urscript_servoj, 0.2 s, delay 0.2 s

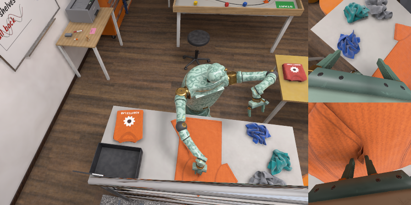R joints 106 27 -121 48 120 -72 71, 708 -338 31, 23 -14 -96, 49 87 0, 30. L joints 132 61 -89 126 -124 112 -151, 477 250 294, 47 -1 -88, 1 -100 1, 110. Torso joints 233. Base. Camera 994 -656 1766, -53 10 -85, 32 94 -9
servoj([1.8567, 0.4761, -2.1071, 0.8464, 2.0881, -1.2518, 1.2401]) # right
rq_move(185) # right
servoj([2.3060, 1.0603, -1.5450, 2.1936, -2.1645, 1.9469, -2.6314]) # left
rq_move(0) # left
set_torso([0.233])
set_base([0.000, 0.000, 0.0000])

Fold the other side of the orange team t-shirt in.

servoj([1.8765, 0.4580, -2.0961, 0.8378, 2.1046, -1.2905, 1.2569]) # right
rq_move(161) # right
